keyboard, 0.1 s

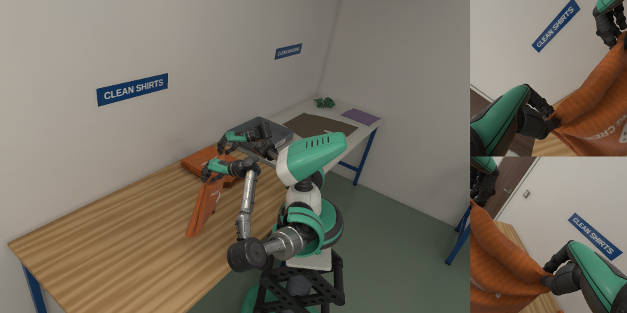R 30 785 1337, -45 89 5, -89 -45 -4, 4, tips 13 34 125, 20 52 126, 6 54 128, -13 49 122, -28 49 110. L -18 787 1126, -42 90 15, 77 44 -46, 3, tips 22 -33 125, 22 -52 126, 5 -49 126, -13 -48 122, -28 -49 110. Base. Camera 1964, 6 51 86, 99 -11 0

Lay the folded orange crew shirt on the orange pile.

R> x4 L> x3 B -4 -5 -1.2
